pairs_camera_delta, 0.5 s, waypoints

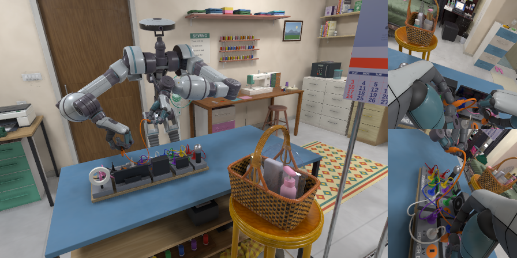R -337 100 1013, 4 96 29, 100 -2 -8, 0, tips 24 46 133, 28 67 136, 8 55 84. L -217 -31 1081, -60 78 -15, -69 -41 60, 0, tips 24 -45 133, 27 -70 136, 9 -56 78. Base. Camera 576, -4 -94 -35

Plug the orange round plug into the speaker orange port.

R: position x=-4 y=+39 z=+15 rotation rx=-0.3 ry=-0.5 rz=-0.2 grip=+1 thumb thumb_x=+0 thumb_y=+3 thumb_z=-2 index index_x=+1 index_y=-5 index_z=-3 middle middle_x=+0 middle_y=+0 middle_z=+0 | L: position x=-31 y=+37 z=+24 rotation rx=-2.1 ry=-3.0 rz=+2.1 grip=+1 thumb thumb_x=+1 thumb_y=-6 thumb_z=-2 index index_x=+1 index_y=+6 index_z=-4 middle middle_x=+0 middle_y=+0 middle_z=+0 | base forward=+0 left=+0 turn_left=+0.0
